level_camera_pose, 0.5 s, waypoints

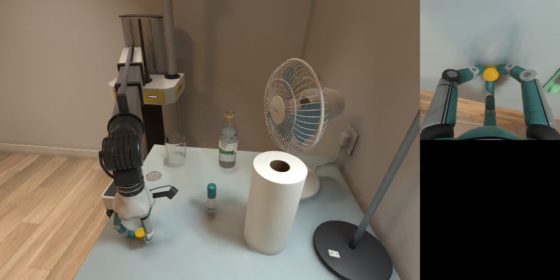R -174 515 389, -1 100 -1, -27 -1 -96, 27, tips 0 -21 146, 20 12 146, -18 11 146. Camera 1279, 1 52 85, 100 -1 0
R457629347499600499473499404027t500500500i500500500m500500500

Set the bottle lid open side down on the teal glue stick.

R457619347499600499474499404013t500505498i493495497m505497498
